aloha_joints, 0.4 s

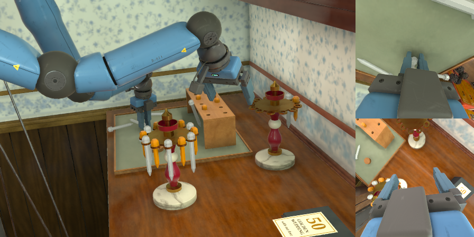R joints -34 52 54 24 -84 -46, 615 254 301, 8 54 -84, 99 -14 0, 94. L joints 79 13 77 -7 -88 -110, 137 658 24, -11 6 -99, -51 -86 0, 19. Torso joints 781. Base. Camera 897 -709 637, -38 85 -36, 92 38 -8
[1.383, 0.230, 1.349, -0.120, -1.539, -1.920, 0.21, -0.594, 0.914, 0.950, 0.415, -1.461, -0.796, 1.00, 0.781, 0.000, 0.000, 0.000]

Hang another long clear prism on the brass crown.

[1.378, 0.211, 1.448, -0.100, -1.615, -1.913, 0.07, -0.594, 0.912, 0.952, 0.415, -1.462, -0.796, 1.00, 0.781, 0.000, 0.000, 0.000]
